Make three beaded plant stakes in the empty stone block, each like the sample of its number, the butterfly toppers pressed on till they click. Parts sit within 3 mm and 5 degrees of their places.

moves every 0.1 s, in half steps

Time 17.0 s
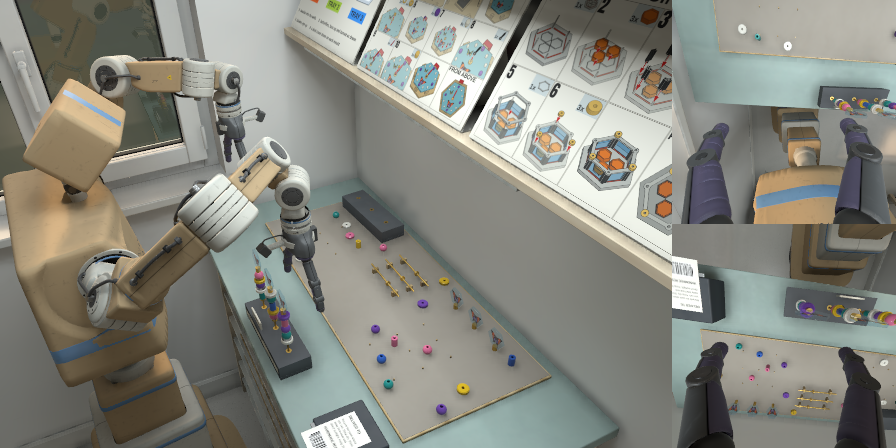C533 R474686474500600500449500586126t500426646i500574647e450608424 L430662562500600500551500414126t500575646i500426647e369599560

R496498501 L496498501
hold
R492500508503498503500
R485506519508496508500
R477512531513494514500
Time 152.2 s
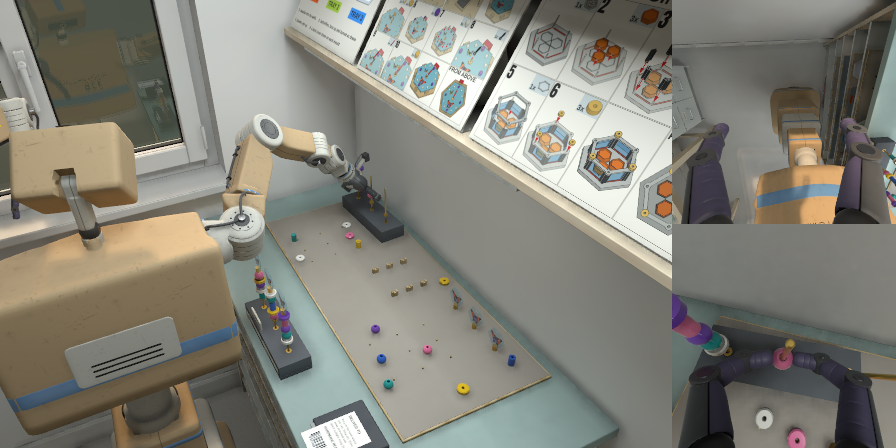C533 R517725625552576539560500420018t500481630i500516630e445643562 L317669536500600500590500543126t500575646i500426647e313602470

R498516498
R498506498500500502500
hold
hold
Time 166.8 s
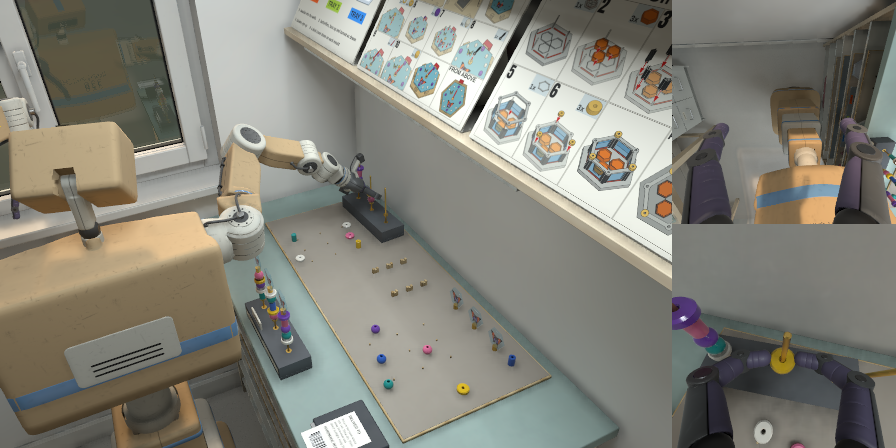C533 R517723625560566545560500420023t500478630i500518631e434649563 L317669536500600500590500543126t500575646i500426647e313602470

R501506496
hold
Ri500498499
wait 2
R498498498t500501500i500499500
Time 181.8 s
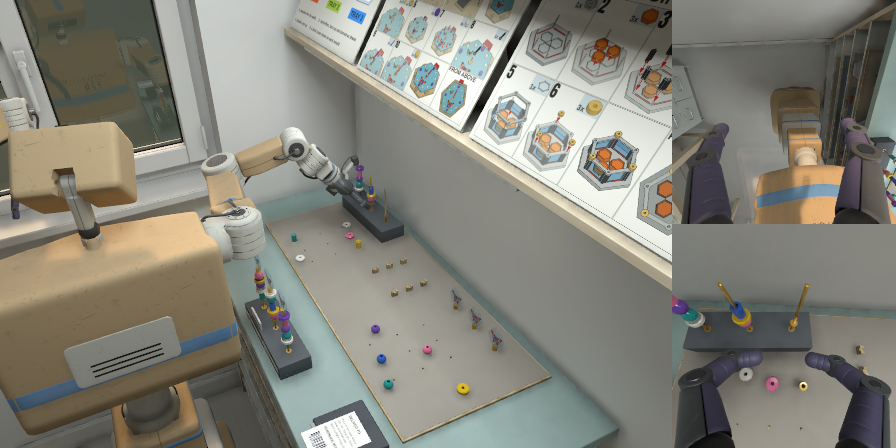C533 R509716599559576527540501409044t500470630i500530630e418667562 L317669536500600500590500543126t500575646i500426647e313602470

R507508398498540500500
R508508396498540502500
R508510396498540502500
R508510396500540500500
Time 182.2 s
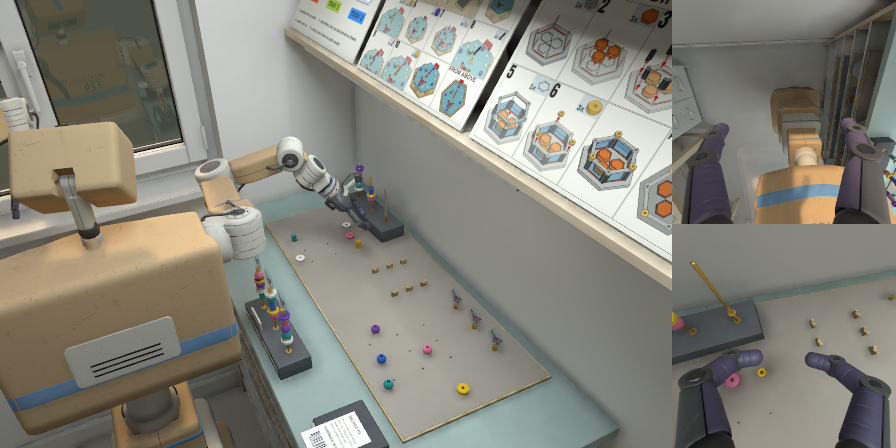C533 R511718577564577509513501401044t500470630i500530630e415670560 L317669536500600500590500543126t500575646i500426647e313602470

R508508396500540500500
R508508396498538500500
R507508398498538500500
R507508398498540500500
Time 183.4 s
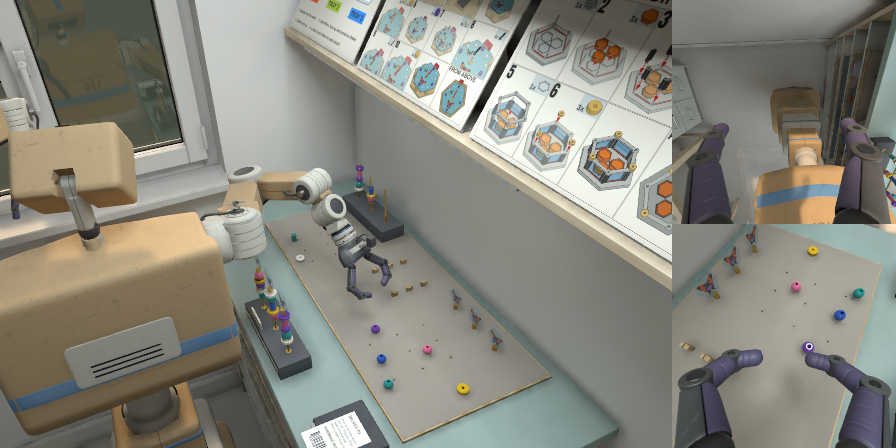C533 R515726509547577457432501427044t500470630i500530630e436677564 L317669536500600500590500543126t500575646i500426647e313602471

R507508398500538500500
R507508400500538500500
R505508399498538500500
R505508397498538500500
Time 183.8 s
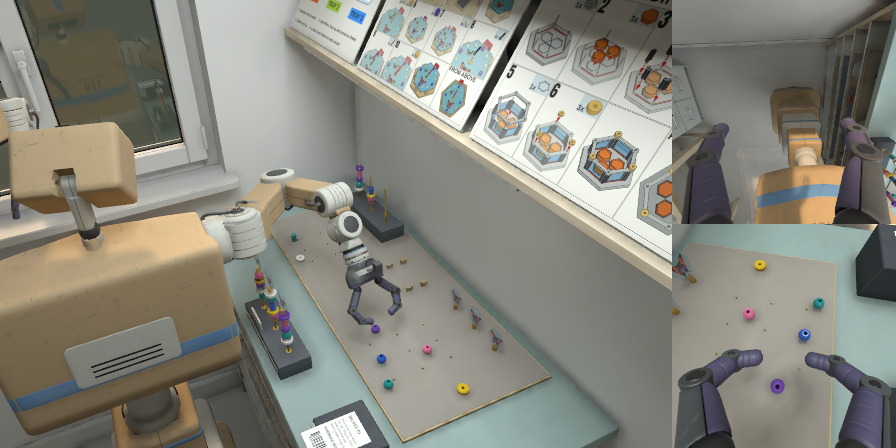C533 R516728487533577445414500449044t500470630i500530630e456679563 L317669536500600500590500543126t500575646i500426647e313602471

R507508400500538500500
R506508404500536500500
R505508410500534500500
R504510417500534500500
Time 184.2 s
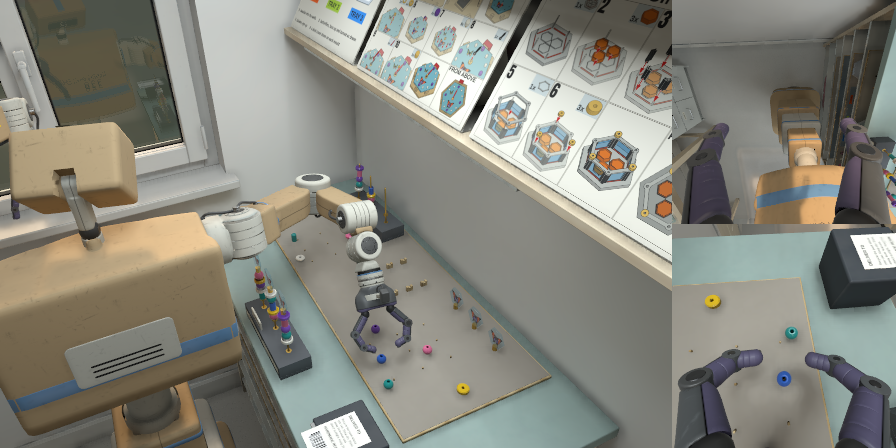C533 R517731466516577438403500475044t500470630i500530630e478679554 L317669536500600500590500543126t500575646i500426647e313602471

R505510434500530500500
R504512450500528500500
R501516470498526500500
R498518486498522500500
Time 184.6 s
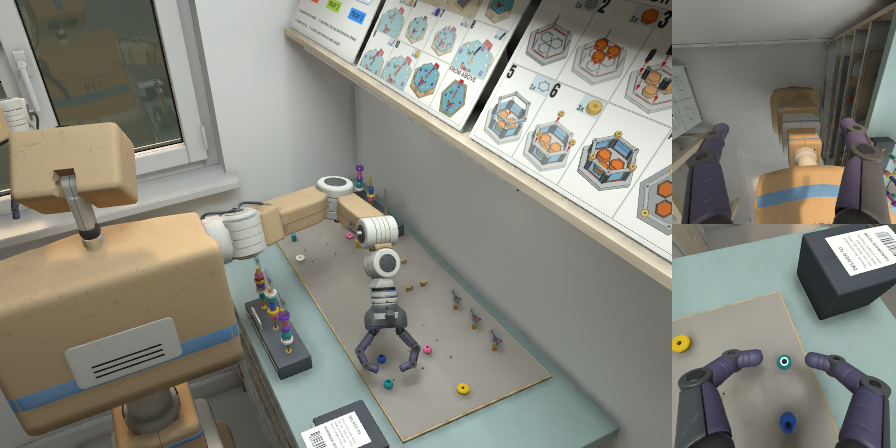C533 R518735455502577436400500497044t500470630i500530630e490677546 L317669536500600500590500543126t500575646i500426647e313603471

R499518496500520500500
R498518498500520500500
R500516498500514500500
R500508498500508498500
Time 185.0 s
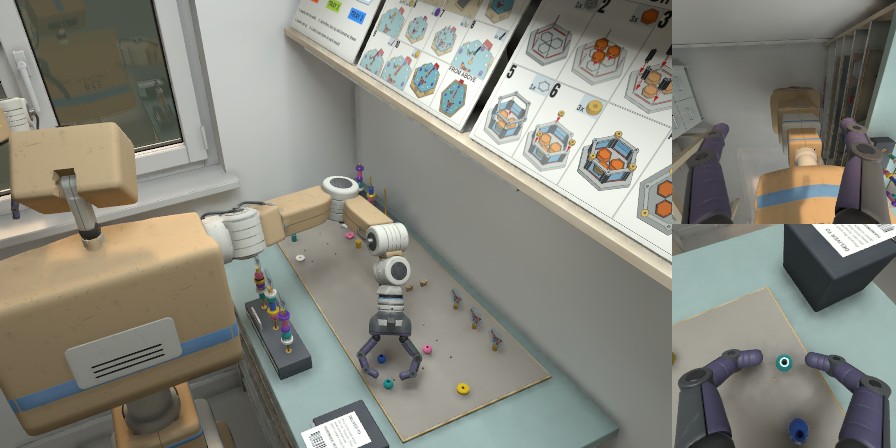C533 R517738455493577436401500510044t500470630i500530630e493676544 L317669536500600500590500543126t500575646i500426647e313603471

R498502498
R498498498500502500500
R498498498
hold
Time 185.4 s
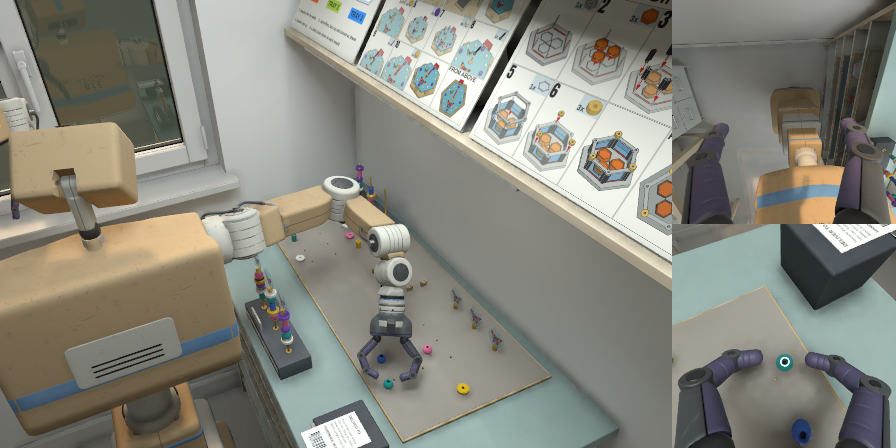C533 R517739455492576436401500513044t500470630i500530630e493676543 L317669536500600500590500543126t500575646i500426647e313602471

hold
hold
R498508498t500513499i500488500
R496520499
R496524499i500489500
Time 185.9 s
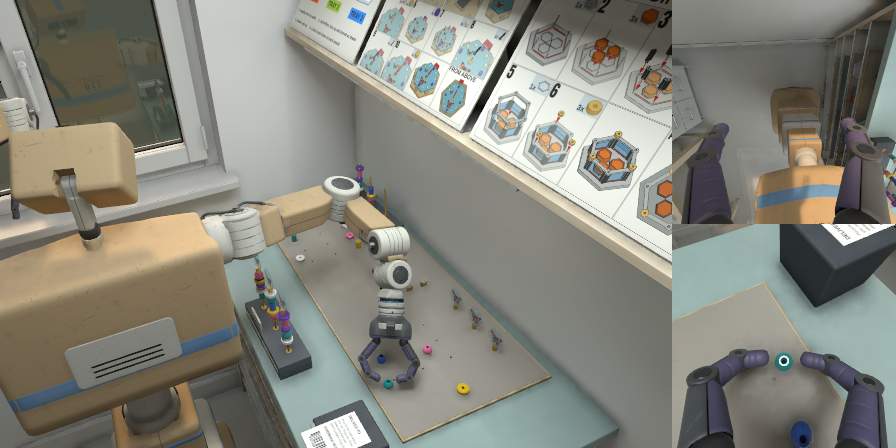C533 R517742455492576436401500513026t500479630i500522631e493677543 L317669536500600500590500543126t500575646i500426647e313602471

R498522500t500499499i500498499
R498516498t500497500i500497500
R498508498t500499500
R498502498t500503501
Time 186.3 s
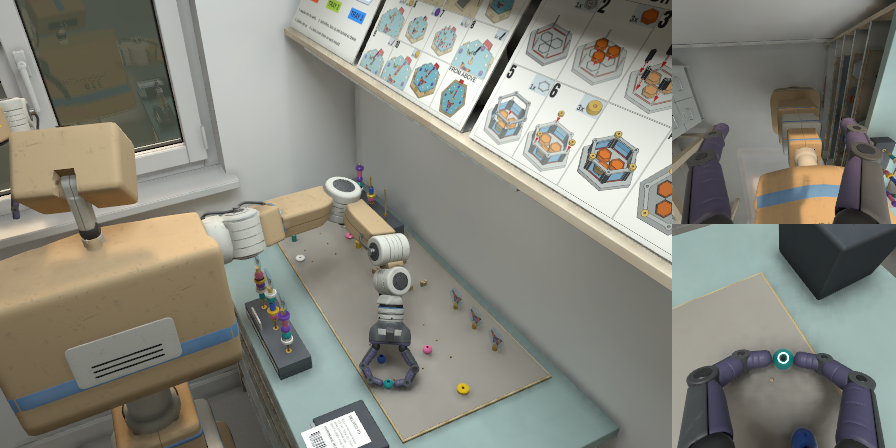C533 R517746455492576436401500513022t500479629i500518630e493677543 L317669536500600500590500543126t500575646i500426647e313602471

Rt500503499i500496498
Rt500506497i500490495
Rt500509495i500485492
hold
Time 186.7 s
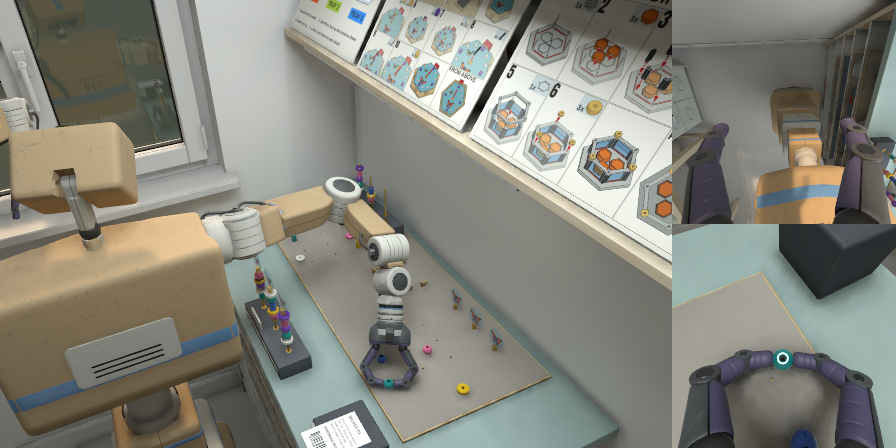C533 R517746455492576436401500513016t500482629i500515629e493677543 L317669536500600500590500543126t500575646i500426647e313602471

Rt500509496i500487494
R500496498t500507497i500489496
R500480502502498500500i500491497
R498464510502494500500t500505498i500493497
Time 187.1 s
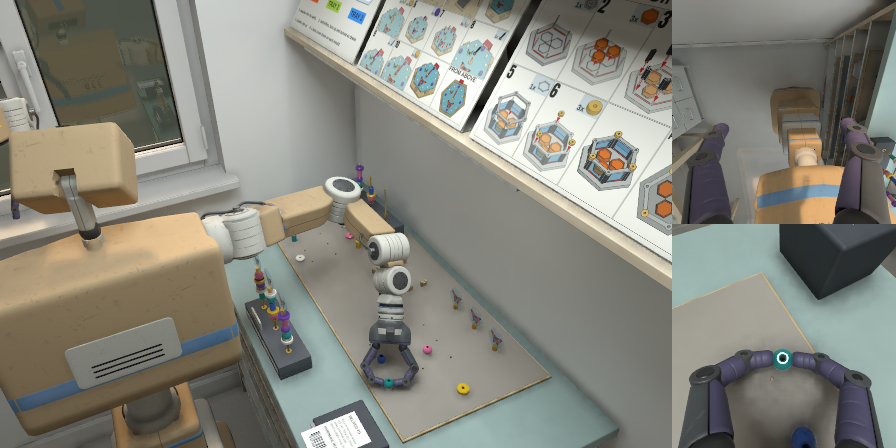C533 R517746455492577436401500513016t500482629i500515630e493677543 L317669536500600500590500543126t500575646i500426647e313602471

R494460534500486500500t500504499i500495498
R492464558500478500500t500503499i500496499
R489468575500470500500t500502499i500497499
R489472587500466500500i500498499
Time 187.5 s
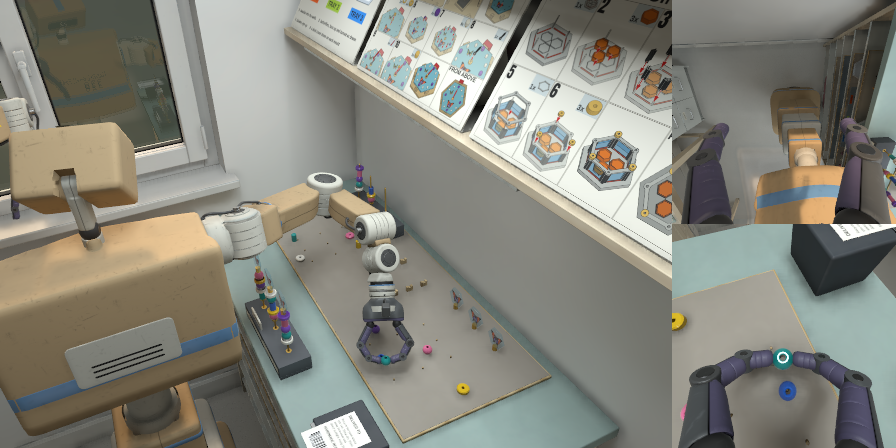C533 R516738465500577436400500500017t500481630i500516631e480678554 L317669536500600500590500543126t500575646i500426647e313603471

R491474590500464500500t500501499i500498499
R491476590500464500500i500498499
R489476589500464500500i500499499
R488474593502464500500
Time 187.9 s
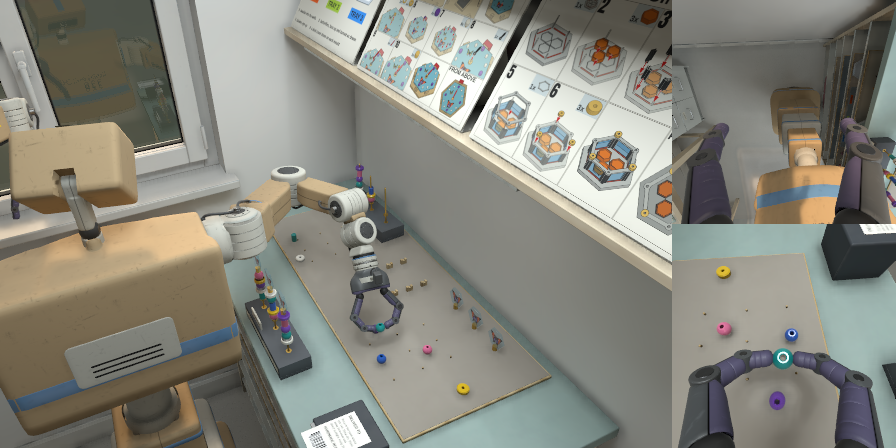C533 R514732488520576439405500469019t500481630i500516631e457677563 L317669536500600500590500543126t500575646i500426647e313602471

R488474593502464502500i500497499
R490474594500464502500t500503499i500495498
R490474592500462500500t500504498i500493497
R490474592500462500500
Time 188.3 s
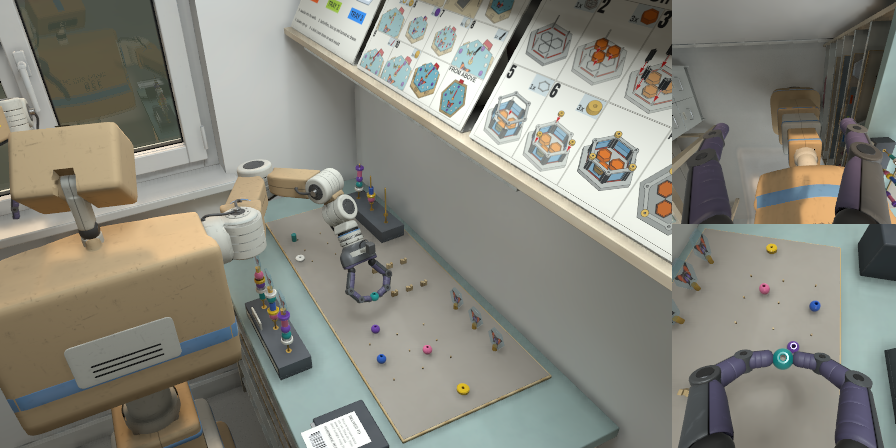C533 R513727507534577445415500447018t500481630i500516631e437673565 L317669536500600500590500543126t500575646i500426647e313602471

R490474594500464500500t500504498
R489476591502464500500i500495498
R490476592502464500500t500503499i500496498
R490474592500464498500
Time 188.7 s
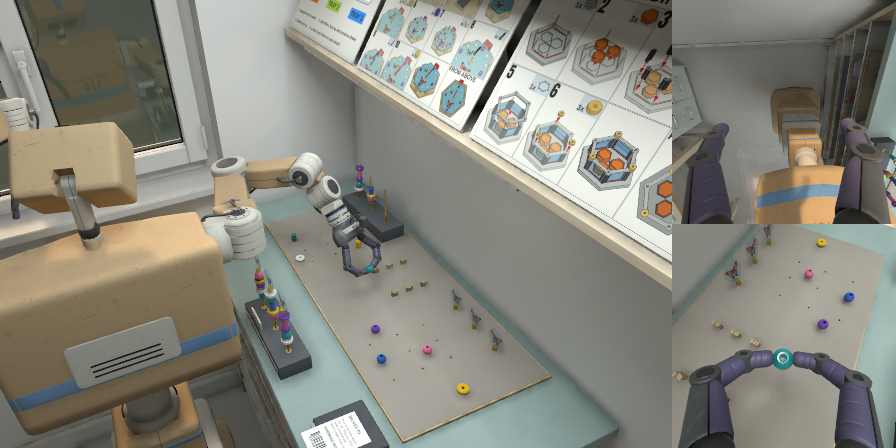C533 R511722531549577459436500423017t500482630i500516630e423669563 L317669536500600500590500543126t500575646i500426647e313602471

R490474594500462500500t500502499i500497499
R488474591502462500500
R489474591502462500500
R490474594502462500500i500498499
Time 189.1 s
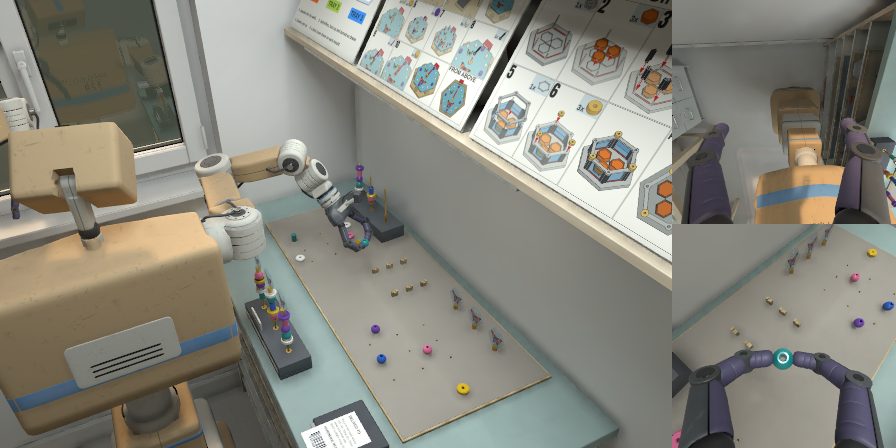C533 R509716552559577474460500408018t500481630i500516631e415666560 L317669536500600500590500543126t500575646i500426647e313602470

R490474592502464500500
R490474594500462500500t500501499
R491474590500462498500t500502500i500497499
R489472591502462498500t500502499i500496498
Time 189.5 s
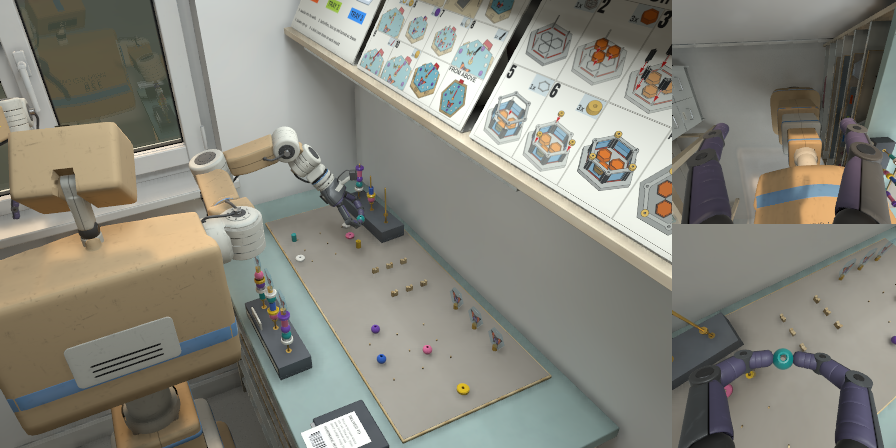C533 R507712574564576491487499401018t500481630i500516631e412663559 L317669536500600500590500543126t500575646i500426647e313602470

R489472591502464500500t500503499i500495498
R491474590502464500500
R490474592502462500500
R491474586502464500500i500496499
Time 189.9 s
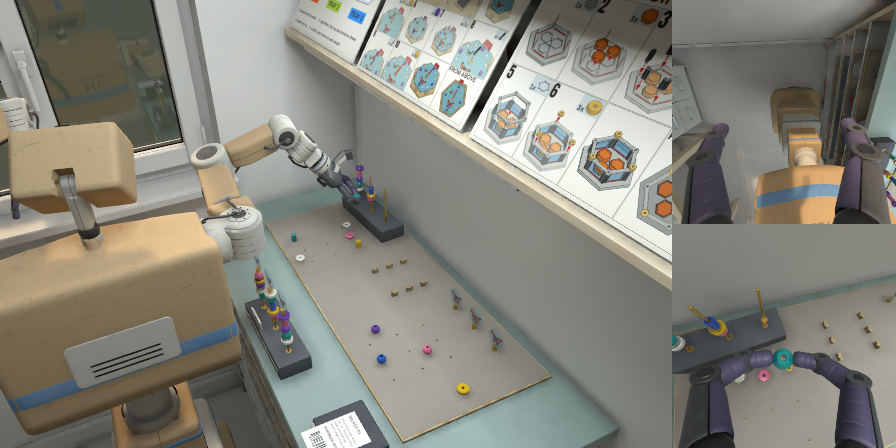C533 R505706595564577509515500401018t500481630i500516631e415659560 L317669536500600500590500543126t500575646i500426647e313602470

R494476580502466500500i500497499
R496480572502466500500t500502499
R500482561502468500500
R506486548502472500500i500498499
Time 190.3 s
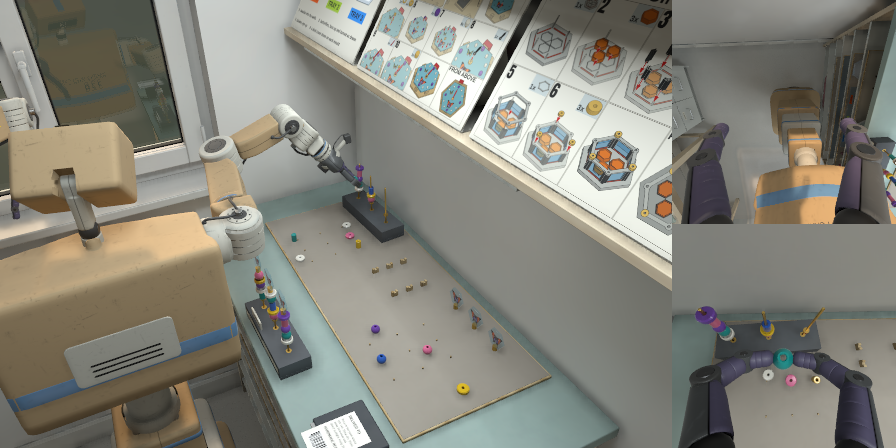C533 R504703612559577524538500408018t500481630i500516631e421655562 L317669536500600500590500543126t500575646i500426647e313602470

R512490535502474500500t500501499
R516492523502476500500
R518494513502480500500
R519496509500482498500t500502499i500497498
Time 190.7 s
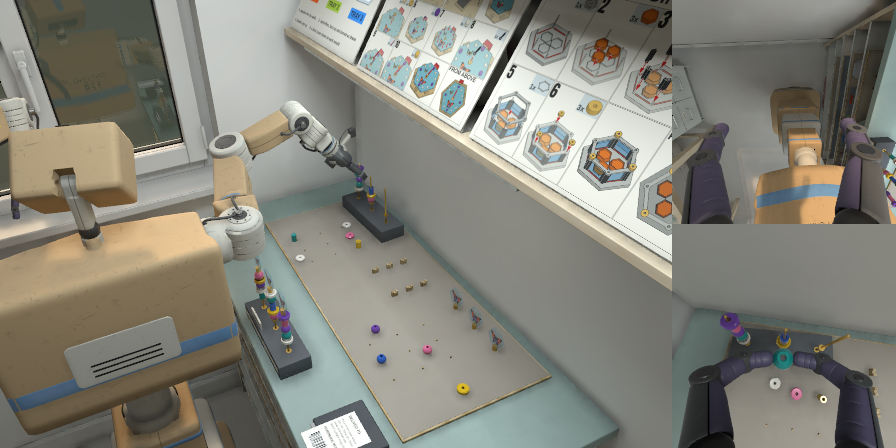C533 R508702619554577535554500416018t500481630i500516631e427654563 L317669536500600500590500543126t500575646i500426647e313602470

R515496507500486498500t500503499i500496498
R510496504502490500500
Ri500495498
Rt500503499
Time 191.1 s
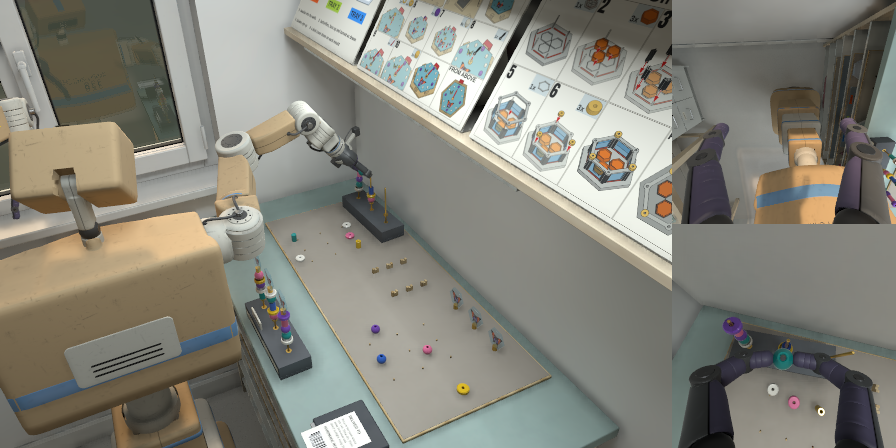C533 R510702621551576539560500420018t500481630i500516630e430653564 L317669536500600500590500543126t500575646i500426647e313602470

hold
hold
Ri500496499
Rt500502499i500497499
hold
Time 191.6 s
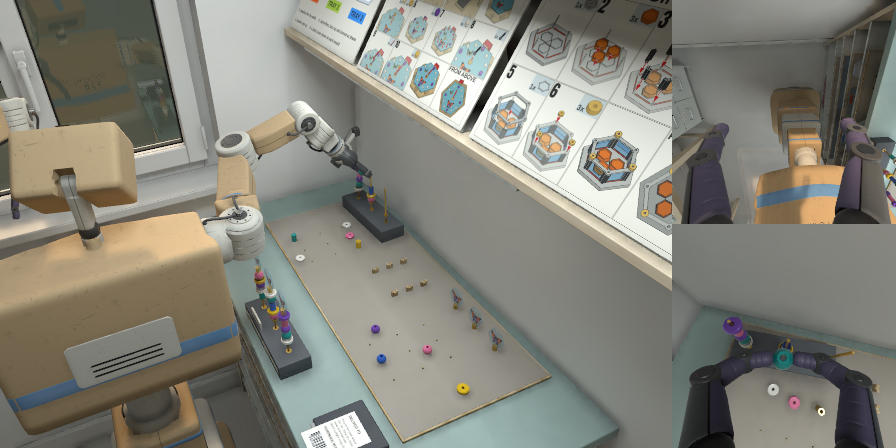C533 R510702621551576539560501420018t500481630i500516631e430653564 L317669536500600500590500543126t500575646i500426647e313602470

Ri500497499
R499494496t500501499i500498499
R496480497500502500500
R492468497500506500500
R480484499500518500500i500497499
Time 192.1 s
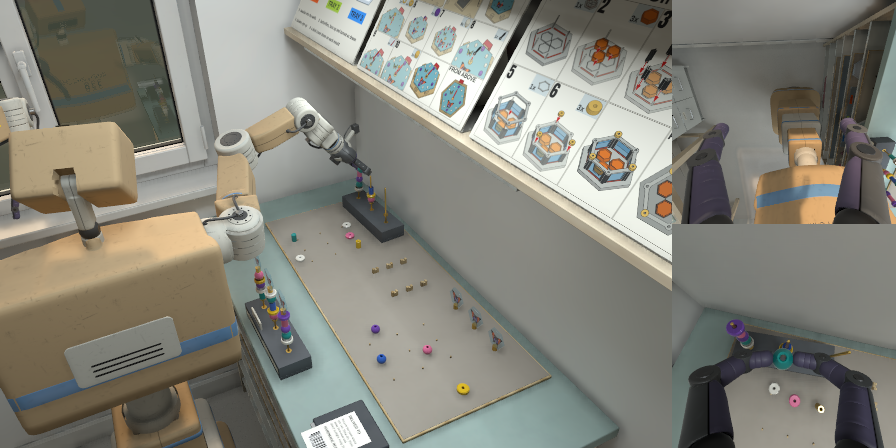C533 R509698621552577538559501419018t500481630i500516631e429651563 L317669536500600500590500543126t500575646i500426647e313602470

R473510502500526500500t500503499i500496498
R492518511500524498500
R517514517500520498500
R526506513500512500500
